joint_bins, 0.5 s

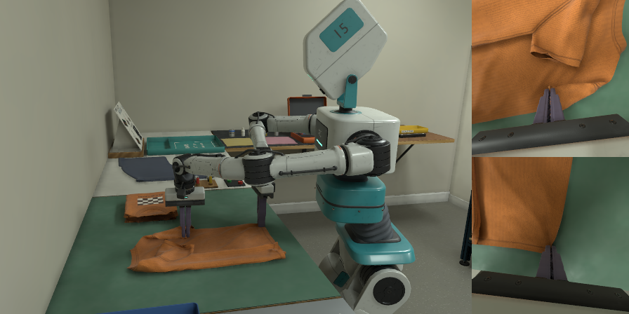R joints 88 27 -104 120 -99 78 -99, 331 -69 815, 0 0 -100, 24 -97 0, 3. L joints 84 7 -94 49 94 -76 141, 596 37 820, 2 -13 -99, 99 17 0, 3. Torso joints 330. Base. Camera 399 1291 1416, 2 -97 -25, -100 -2 1

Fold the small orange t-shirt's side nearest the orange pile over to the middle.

131 126 131 129 133 131 131 1 133 130 130 131 128 123 122 11 128 128 128 128
